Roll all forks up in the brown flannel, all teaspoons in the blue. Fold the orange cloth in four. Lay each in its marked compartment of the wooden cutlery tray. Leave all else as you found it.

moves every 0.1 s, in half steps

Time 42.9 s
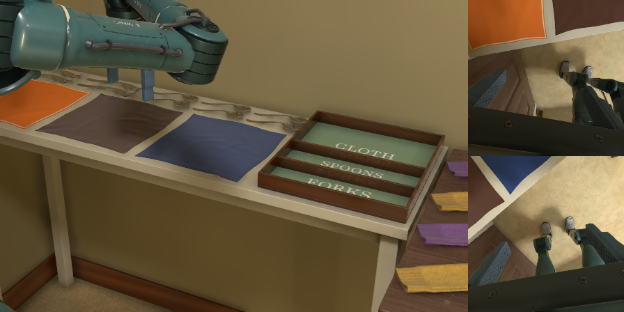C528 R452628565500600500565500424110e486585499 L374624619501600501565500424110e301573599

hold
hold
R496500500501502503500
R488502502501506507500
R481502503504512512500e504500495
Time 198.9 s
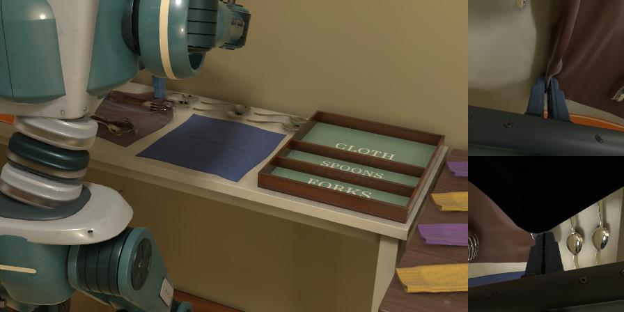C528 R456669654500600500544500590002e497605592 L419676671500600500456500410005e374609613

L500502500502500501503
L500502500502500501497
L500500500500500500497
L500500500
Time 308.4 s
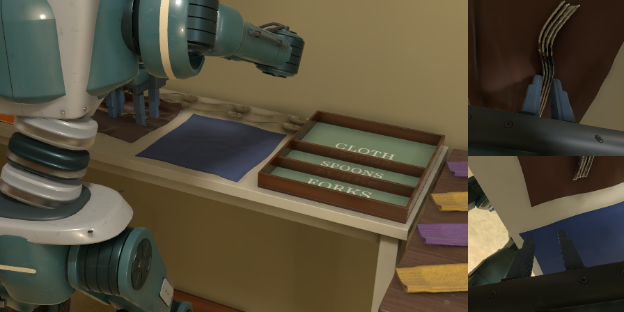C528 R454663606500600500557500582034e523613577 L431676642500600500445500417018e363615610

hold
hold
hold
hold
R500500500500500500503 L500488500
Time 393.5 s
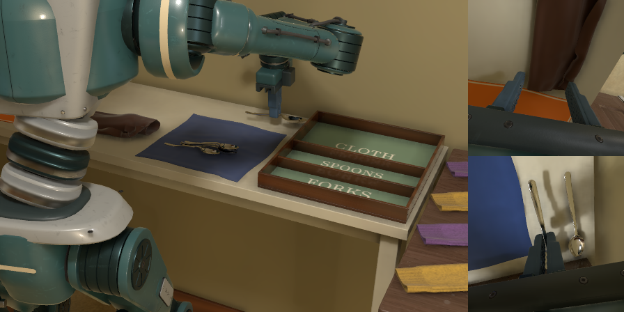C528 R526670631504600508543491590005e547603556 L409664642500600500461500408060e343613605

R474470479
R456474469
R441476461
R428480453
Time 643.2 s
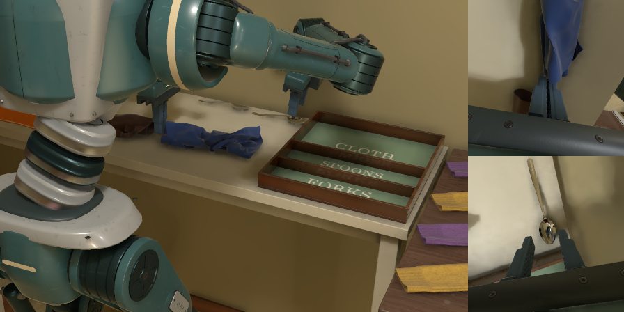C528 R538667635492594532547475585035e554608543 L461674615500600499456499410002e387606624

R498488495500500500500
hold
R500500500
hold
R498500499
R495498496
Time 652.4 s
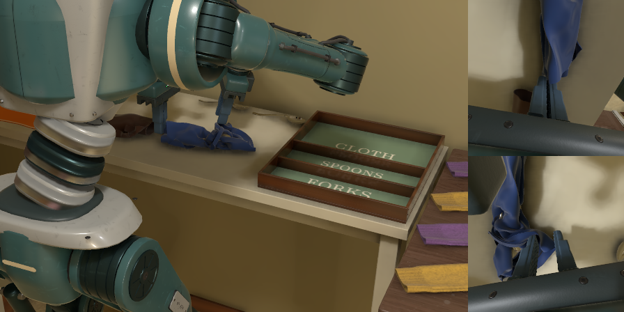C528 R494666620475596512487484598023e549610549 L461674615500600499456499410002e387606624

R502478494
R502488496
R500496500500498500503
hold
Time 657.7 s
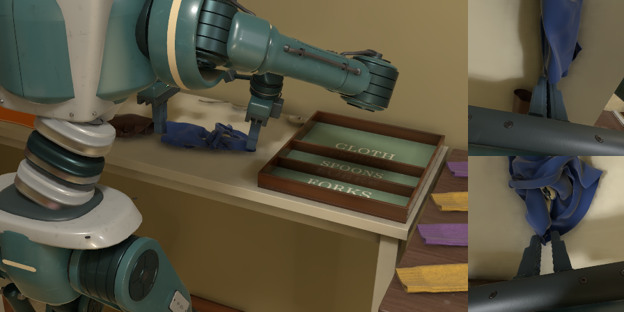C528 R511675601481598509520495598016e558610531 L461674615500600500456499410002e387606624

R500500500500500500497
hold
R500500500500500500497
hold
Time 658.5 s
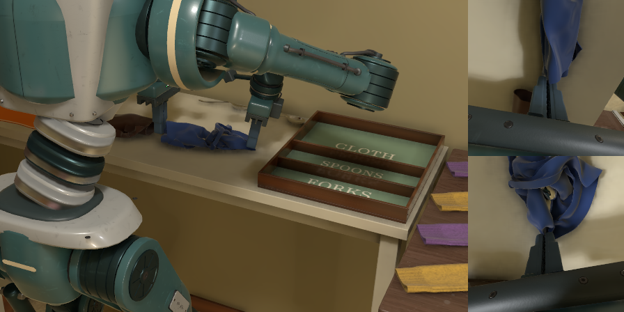C528 R511675601481598509520495598002e558610531 L461674615500600500456499410002e387606624

hold
hold
R501494498
R500486496500500500507
R501482492
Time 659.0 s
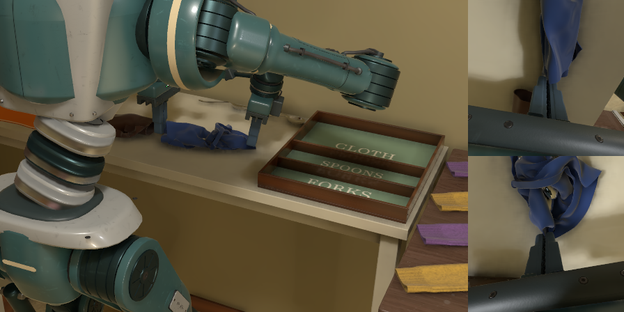C528 R511673601481598509520495598002e559610531 L461674615500600499456499410002e387606624

R500482489500502500500
R496486488499506502500
R492490484497510501500
R489494478497518501500e506492490
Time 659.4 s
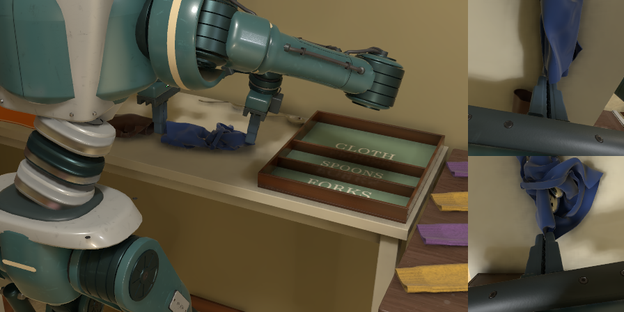C528 R510670597481598509526496597002e560608529 L461674615500600499456499410002e387606624

R486494475495526502500
R485496472494530504500
R485498472494532504500
R488498478495526502500
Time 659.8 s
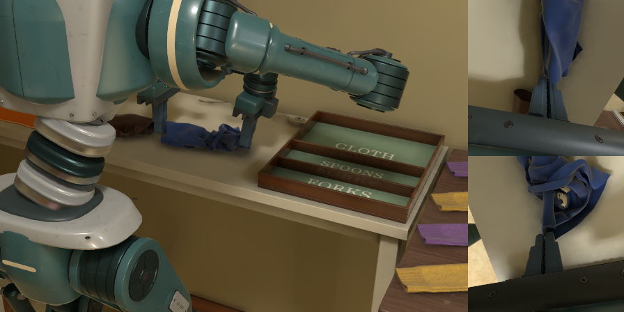C528 R507669591481598510547500588002e561608525 L461674615500600499456499410002e387606624

R493498484496516500500
R497500492497508501500
R499500497
hold
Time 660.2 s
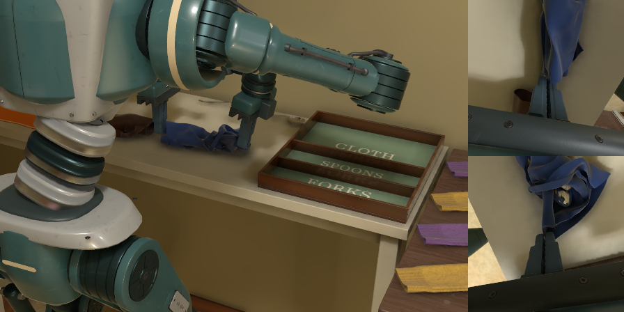C528 R506669590481598509552502586002e561608524 L461674615500600500456500410002e387606624

hold
hold
R498502499500502500500
R494506498500504500500
R489510495498508499500
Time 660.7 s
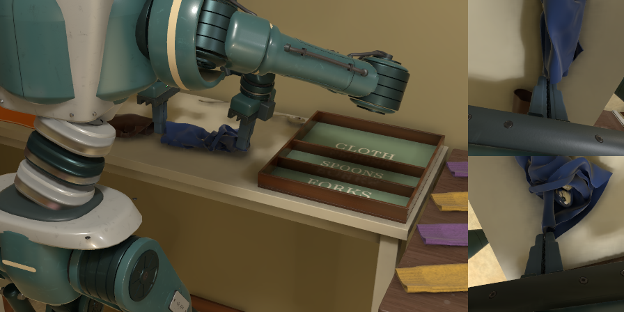C528 R506670590481598509553502584002e561608524 L461674615500600500456500410002e387606624

R485514494496510498500
R483516493496512498500
R483516493498512499500
R483516493498512499500
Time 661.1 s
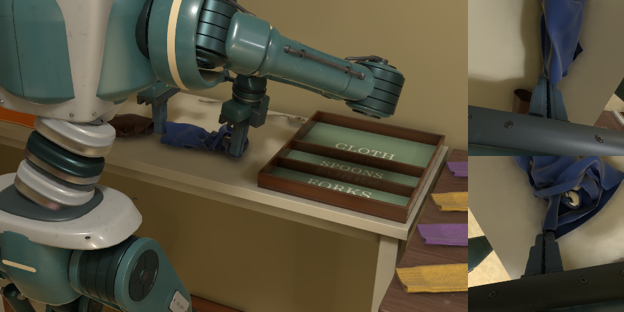C528 R503673588483598509560503580002e560611526 L461674615500600500456499410002e387606624

R485516494496512498500
R489512495498508499500
R493508497498506499500
hold
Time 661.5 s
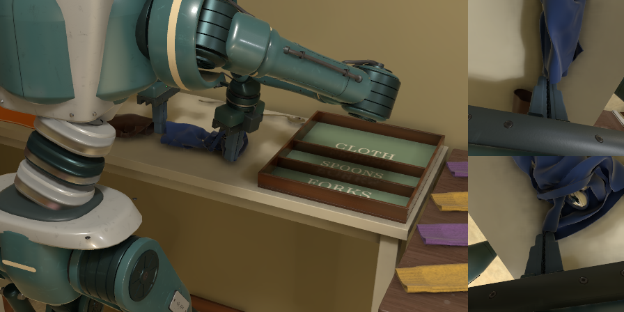C528 R500676587484598508566504575002e558613527 L461674615500600500456500410002e387606624

hold
hold
R500500500500500500510
R498498499500500500514
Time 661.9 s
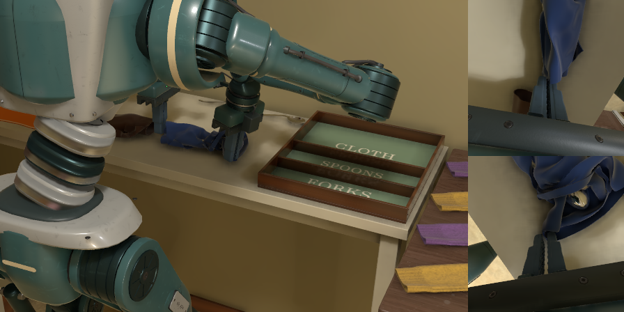C528 R500676587484598508566505575011e558613527 L461674615500600500456499410002e387606624

hold
R500494500500500500505
R500488500500498500500
R501480503502496501503
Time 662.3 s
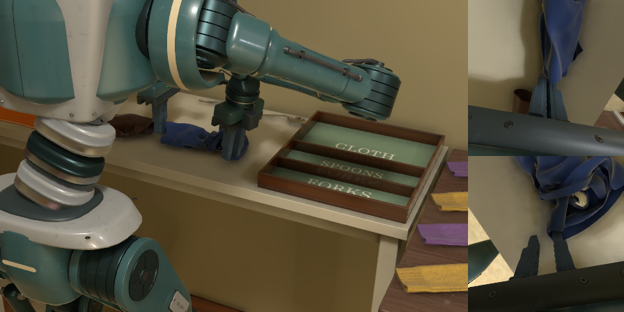C528 R500674587484598508565505576023e558613527 L461674615500600499456499410002e387606624

R501468507502492501500
R503460510501490498500
R501466509501492498500
R500474506500492500500
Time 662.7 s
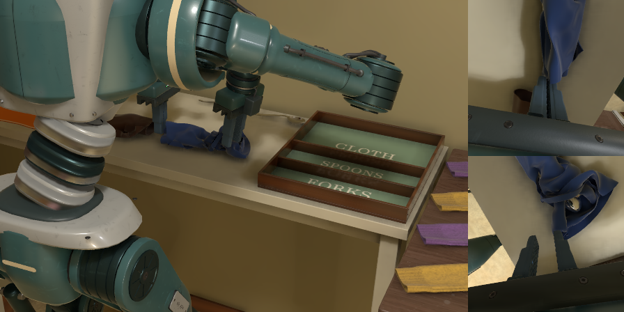C528 R500666589484598508560503580023e559610529 L460674615500600500456499410002e387606624

R500486504
R501496503500500500503
hold
R500500500
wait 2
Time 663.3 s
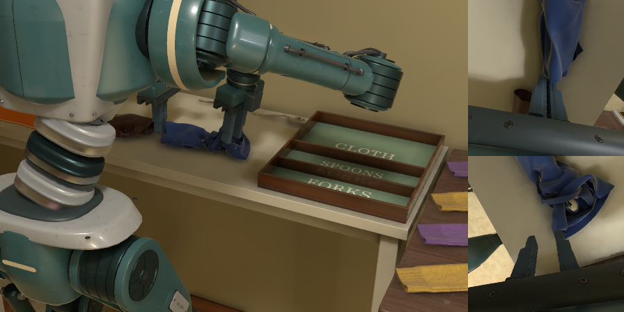C528 R500665589484598508559503581026e559609529 L461674615500600500456499410002e387606624

R503502503504496502500
R505502509505492504503
R507502514508486507500
R509502519511482509500
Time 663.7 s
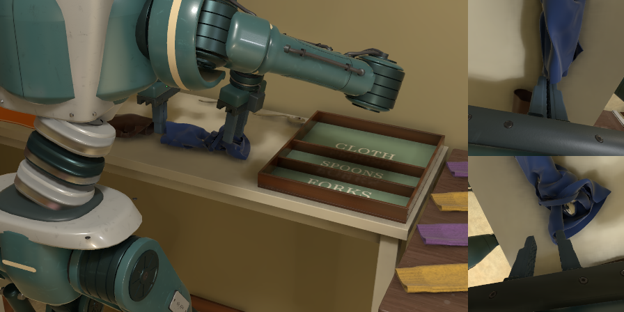C528 R501666591480598510554502584029e560609527 L461674615500600500456500410002e387606624

R512504522515478511500
R514506523516476513500
R515504526516474513500
R515504526516474513503
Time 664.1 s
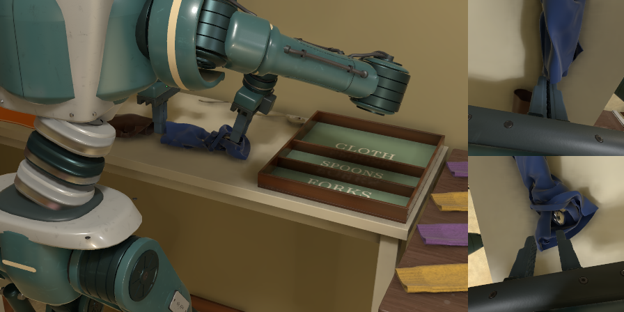C528 R504666595471594516540497591029e561609524 L461674615500600500456500410002e387606624

R512504524514476512500
R511504522513480512500
R508502516510486508500
R505502509507490505500
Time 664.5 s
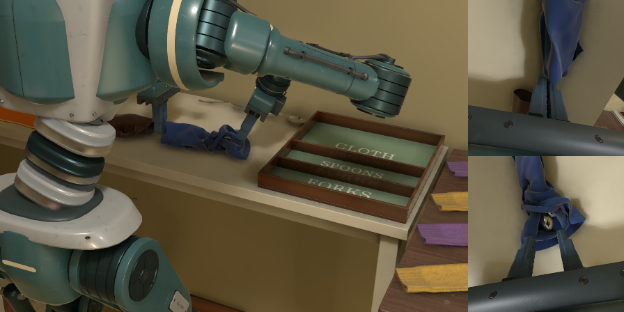C528 R507667601459589520524489596032e561609522 L461674615500600500456499410002e387606624

hold
R502500501
hold
hold
R497504501497500497496
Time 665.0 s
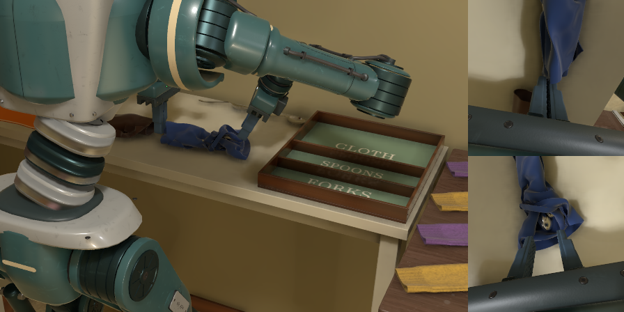C528 R507667601458588521522488597032e561609522 L461674615500600500456499410002e387606624

R492506503490498492493
R486508507484496487500
R485510509480496481493
R485512509480496479500e481494563
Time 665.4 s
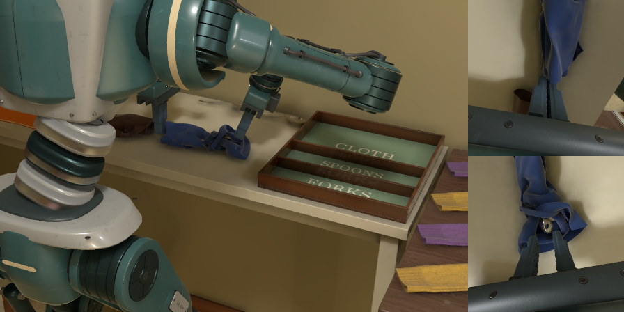C528 R504669603466594510519497598018e558610531 L461674615500600500456500410002e387606624

R486512507480498479500e477496562
R489512506484498481500
R492512503490498483500
R495510502493500484500
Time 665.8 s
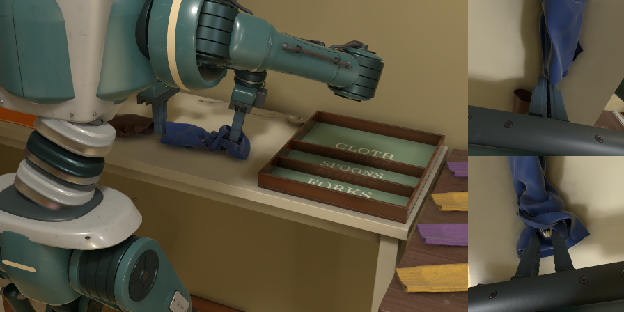C528 R502671604478598499518505598018e554610542 L461674615500600500456499410002e387606624

R495512502495500487500
R497510503497498490500
R497508501499498493505
R498508499
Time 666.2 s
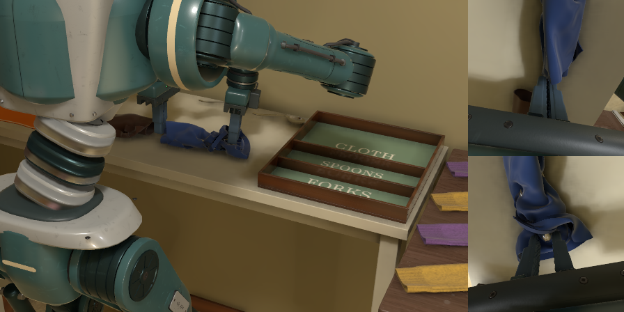C528 R501674604488599495517507598022e551610546 L461674615500600500456500410002e387606624

R497506501500500500506
R497506501
R498504499500500500505
hold
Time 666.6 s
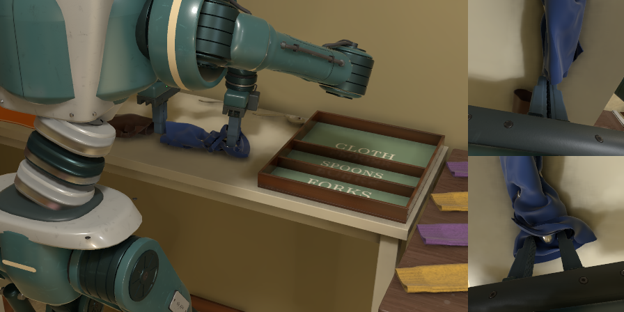C528 R501675604488599495518507598033e551611546 L461674615500600499456499410002e387606624

R500504500
R499506502
R497508501
R498506499
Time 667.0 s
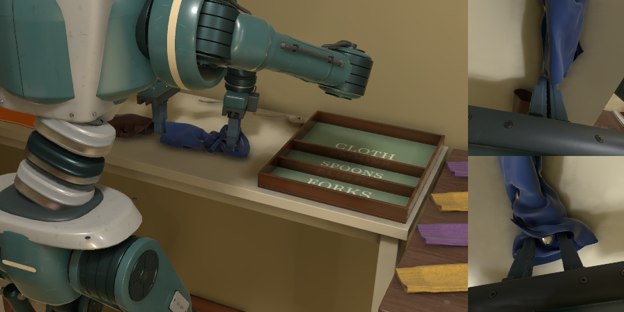C528 R500676605488599495518507598033e550612546 L461674615500600500456499410002e387606624

R500506500
hold
hold
hold
R500502500500500500496
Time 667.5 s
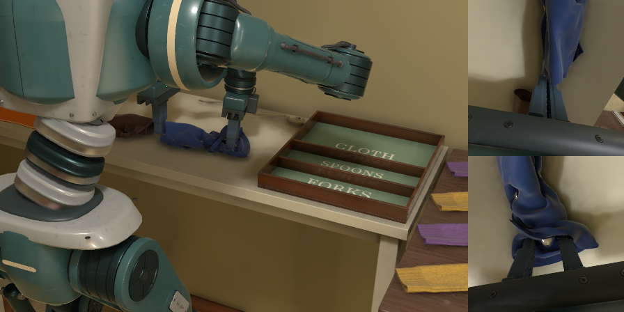C528 R500677605488599495518507598033e550612546 L461674615500600500456500410002e387606624

hold
R500502500500500500496
R500500500500500500496
hold
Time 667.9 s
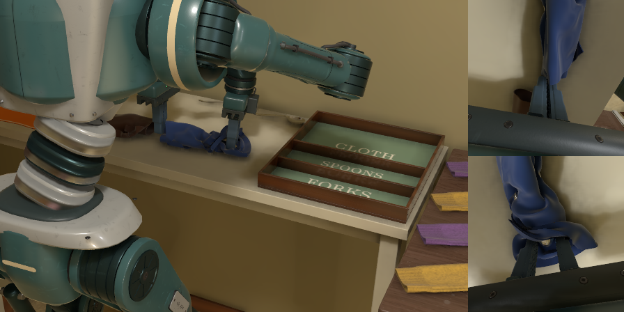C528 R500677605488599495517507598026e550612546 L461674615500600500456500410002e387606624

R500502500500500500496
hold
R500504500500500500496
R501504498
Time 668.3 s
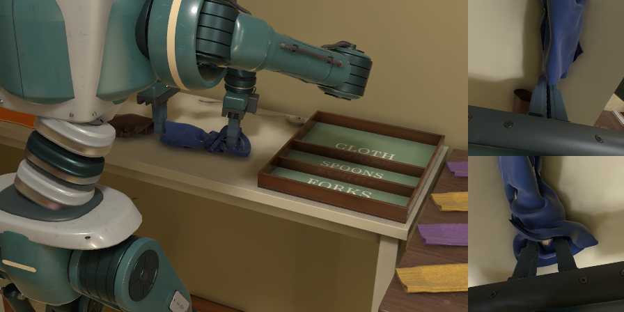C528 R500677605488599495517507598023e550612547 L460674615500600500456500410002e387606624

R501504498500500500496
hold
hold
hold
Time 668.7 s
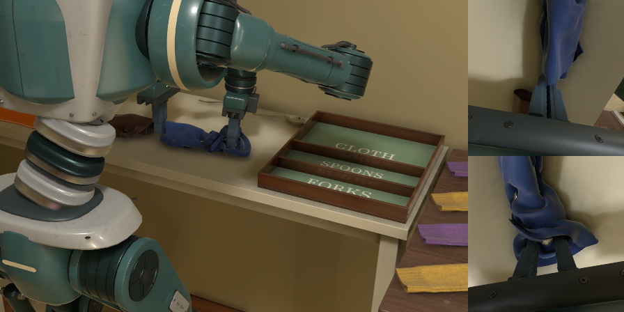C528 R500676605488599495517507598023e550612546 L460674615500600500456500410002e387606624

hold
hold
R501506498500500500510
hold
R500504500
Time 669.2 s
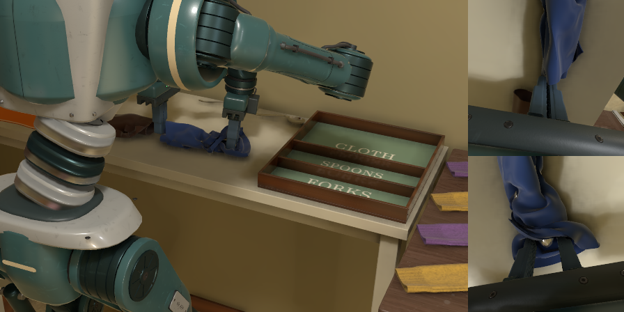C528 R500677604488599495517507598033e550612546 L461674615500600500456499410002e387606624

hold
hold
hold
R500502500502500496500
R500502500504500495500
